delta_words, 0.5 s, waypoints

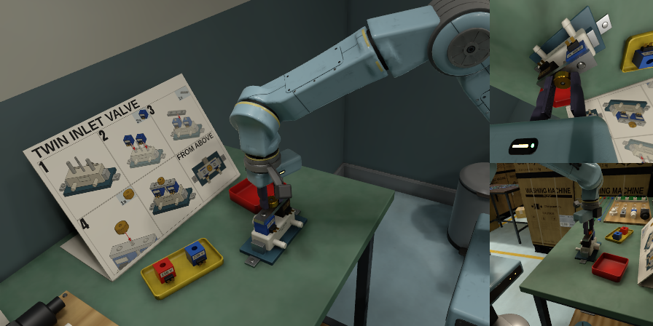R -10 501 640, 0 100 0, -84 0 -54, 24. Base. Camera 603, -6 53 84, 99 11 0

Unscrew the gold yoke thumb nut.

R right 12 near 7 ccw 66 close 10 B500500500
